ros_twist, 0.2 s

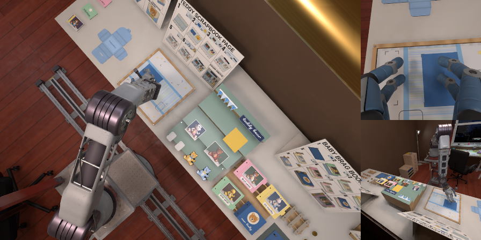R 647 377 54, 1 57 -82, 100 -3 -1, 61, tips 18 -39 147, 18 38 147, -18 39 147, -18 -39 146. Base. Camera 620 -13 1192, 3 6 -100, 75 -66 -1

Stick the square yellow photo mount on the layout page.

twist: {linear: {x: 0.013, y: -0.042, z: 0.015}, angular: {x: 0.00, y: -0.06, z: 0.00}}
gripper: {position: 0.056}
thumb: {thumb_x: 0.000, thumb_y: 0.014, thumb_z: 0.000}
index: {index_x: 0.000, index_y: -0.017, index_z: 0.000}
middle: {middle_x: 0.000, middle_y: -0.014, middle_z: -0.002}
ring: {ring_x: 0.000, ring_y: 0.020, ring_z: 0.001}
cmd_vel: {linear: {x: 0.000, y: 0.000}, angular: {z: 0.00}}
